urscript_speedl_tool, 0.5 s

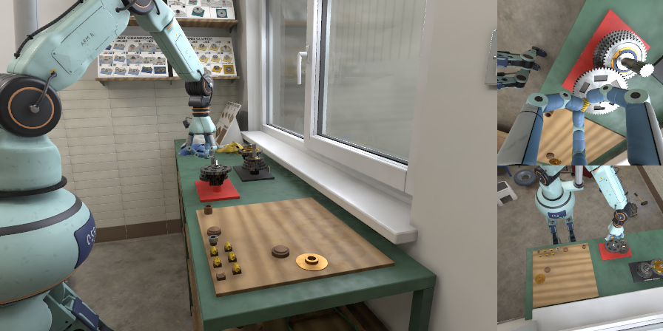R -165 260 1100, 0 100 -1, 95 0 30, 13, tips 0 -4 129, 19 8 132, -17 7 132. Base. Camera 403, 0 26 97, 100 2 0

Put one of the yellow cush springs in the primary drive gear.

speedl(in_tool([0.006, 0.000, 0.034, 0.00, 0.01, -0.11]), a=5)
rq_move(254)
set_thumb([0.000, 0.000, 0.000])
set_index([0.000, 0.000, 0.000])
set_middle([0.000, 0.000, 0.000])
set_base([0.000, 0.000, 0.000])
